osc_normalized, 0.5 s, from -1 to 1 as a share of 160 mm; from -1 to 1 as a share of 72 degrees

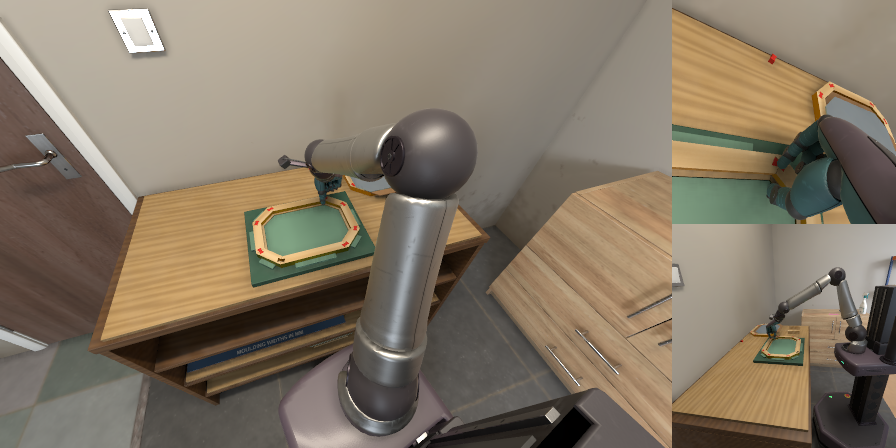R 570 -158 66, -5 4 -100, 80 -60 -7, 9, tips 15 29 125, 16 63 125, 7 43 74, -10 40 66, -21 39 59. Base. Camera 11 114 603, 59 -34 -73, -49 -87 0

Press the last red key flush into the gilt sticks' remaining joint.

[0.265, -0.090, 0.200, -0.080, 0.009, 0.247, 0.80, 0.000, 0.000, 0.000, 0.000, 0.000, 0.000, 0.000, 0.000, 0.000, 0.000, 0.000, 0.000, 0.000, 0.000, 0.000, 0.000, 0.000, 0.000]
